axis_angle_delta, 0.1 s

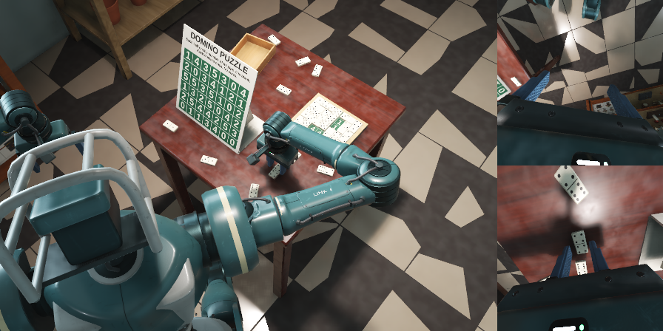R 313 -411 754, 2 -1 -100, 84 54 1, 34. L 395 131 960, 0 0 -100, 0 100 0, 110. Base. Camera -295 -178 1879, 49 -12 -86, -31 -95 -4

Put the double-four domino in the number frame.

right position: 0.0 0.0 -0.3; rotation: 0.09 0.70 0.71 0.3
base: 0.0 0.0 0.0
